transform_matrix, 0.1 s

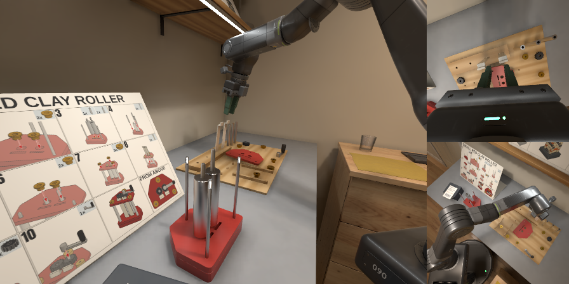R 334 -631 194, 16 -20 -97, -78 -63 0, 28. Base. Camera 561 150 291, -20 -94 -28, -98 19 4
matrix: 0.606 -0.779 0.163 0.334 -0.753 -0.627 -0.199 -0.631 0.257 -0.002 -0.966 0.194; gripper: 0.028
base: 0.000 0.000 0.000

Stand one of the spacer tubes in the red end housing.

matrix: 0.556 -0.818 0.150 0.315 -0.790 -0.576 -0.213 -0.686 0.260 0.000 -0.966 0.185
